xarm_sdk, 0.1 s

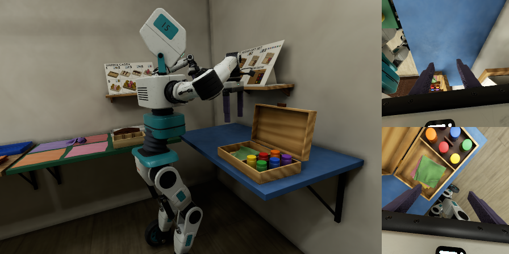R 232 -401 1048, 0 0 -100, -93 -36 0, 126. L 509 256 1177, 6 -48 -87, 100 3 5, 60. Base. Camera -408 -1080 1234, 49 84 -23, 85 -52 -8
right.set_servo_cartesian([232.5, -401.3, 1047.9, 179.8, -0.1, -69.1])
right.set_gripper_position(837)
left.set_servo_cartesian([509.5, 256.1, 1177.2, 176.9, 28.9, 90.4])
left.set_gripper_position(398)
base.move(0.0, 0.0, 0.0)

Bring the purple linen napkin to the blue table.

right.set_servo_cartesian([232.4, -401.3, 1047.9, 179.9, -0.1, -69.1])
left.set_servo_cartesian([487.0, 252.9, 1162.0, 178.6, 22.5, 84.9])
